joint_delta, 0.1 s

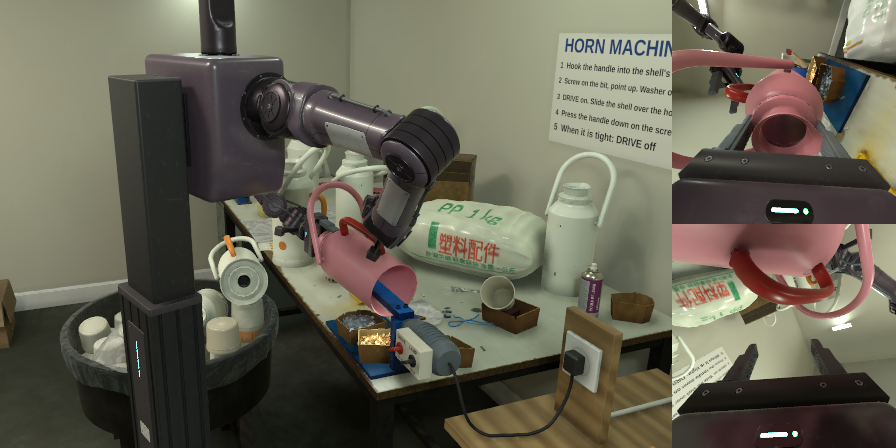R joints -13 88 -45 133 29 15 67, 392 -138 318, 64 76 -11, -71 64 30, 76. L joints 58 47 -115 84 14 56 140, 389 43 169, -13 -99 -8, 1 8 -100, 83. Torso joints 791. Base. Camera -591 -1148 712, 61 74 -30, 77 -64 0

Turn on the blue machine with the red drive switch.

R565501556510337468524500 L457446534447513530506490 B500500500
